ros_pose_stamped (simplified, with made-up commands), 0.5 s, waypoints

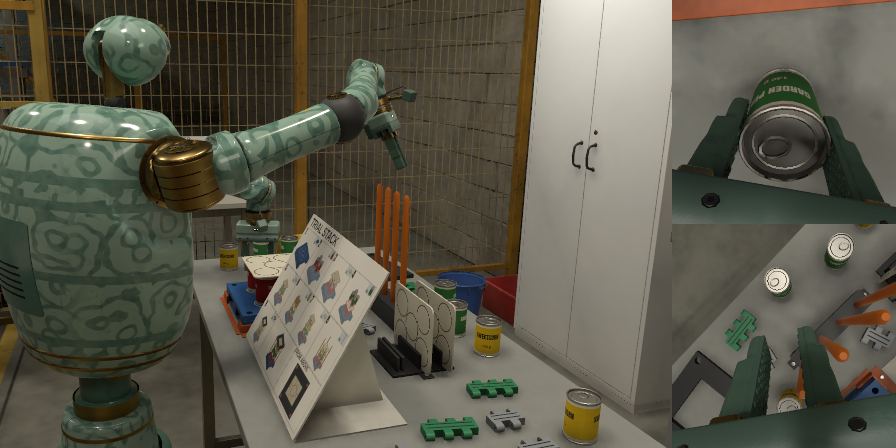R 635 -227 356, 21 -37 -91, -87 -48 -1, 22. L 518 149 49, 0 1 -100, -70 72 1, 52. Base. Camera -536 -1136 563, 70 67 -23, 69 -72 1
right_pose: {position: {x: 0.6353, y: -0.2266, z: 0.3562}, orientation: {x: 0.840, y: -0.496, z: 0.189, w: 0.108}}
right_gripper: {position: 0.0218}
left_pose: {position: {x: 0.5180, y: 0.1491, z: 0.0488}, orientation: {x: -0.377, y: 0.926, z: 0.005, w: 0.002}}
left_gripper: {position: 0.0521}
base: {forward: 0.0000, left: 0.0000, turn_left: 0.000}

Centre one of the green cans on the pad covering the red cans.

right_pose: {position: {x: 0.6351, y: -0.2267, z: 0.3564}, orientation: {x: 0.840, y: -0.496, z: 0.189, w: 0.108}}
left_pose: {position: {x: 0.5101, y: 0.1378, z: 0.1675}, orientation: {x: -0.306, y: 0.952, z: 0.002, w: 0.005}}
left_gripper: {position: 0.0404}
base: {forward: 0.0002, left: 0.0000, turn_left: 0.000}
